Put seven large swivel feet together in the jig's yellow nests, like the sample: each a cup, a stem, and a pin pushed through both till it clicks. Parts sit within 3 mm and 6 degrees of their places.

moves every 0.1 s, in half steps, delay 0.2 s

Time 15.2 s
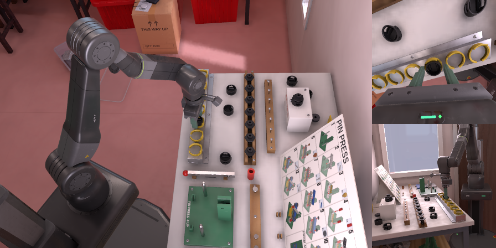C556 R481778441500600500469500405049e426649415

R524452445500496496500
R537452415498496496500
R546454396498494496500
R550454386498492496500
R552454384498492496500
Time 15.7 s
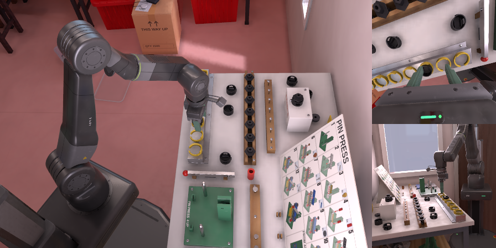C556 R488767427502600500471500404057e423644403

R550456384498494494500
R550456384498494494500
R552458382498494494500
R554460382498494494500
R552464382498492494500
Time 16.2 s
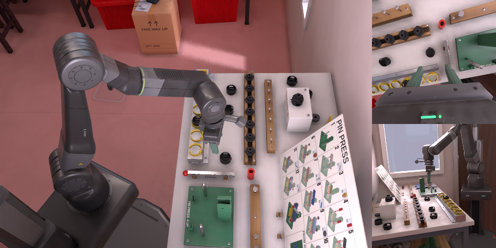C556 R502755397506600499478501403057e424642389

R552470382498492494500
R554474380498494494500
R554478380498494496500
R554484380498492496500
R554490378498492494500
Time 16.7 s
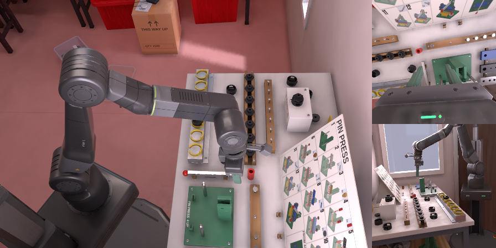C556 R517747365511599499484501401057e432644378

R554494378498494492500
R552498380498494494500
R554504380498492494500
R554510380498492494500
R554514380498494494500
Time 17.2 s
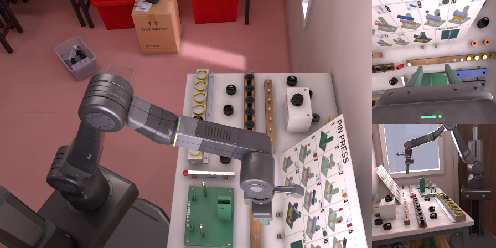C556 R532745332515599499491501400057e445653364

R552516380498494494500
R552518380498494494500
R554518382500494494500
R554524384500492494500
R550536388498492494500
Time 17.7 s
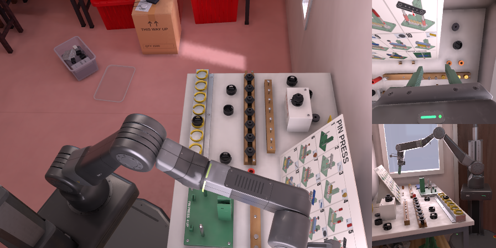C556 R547749299520598500498500400057e461672345

R541556407498494494500
R530578433
R519590459500498496500
R509592484
R502576498
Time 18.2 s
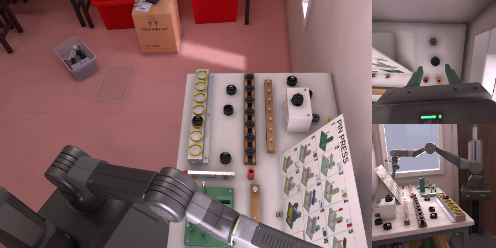C556 R559765275523597501503500400057e472701330

R498552502
R498528502
hold
hold
hold
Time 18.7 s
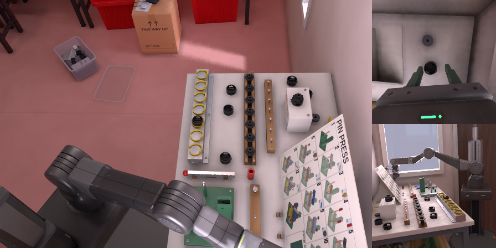C556 R560780273524597501503500400057e474705329

hold
R498498504
R498498506
hold
hold
hold
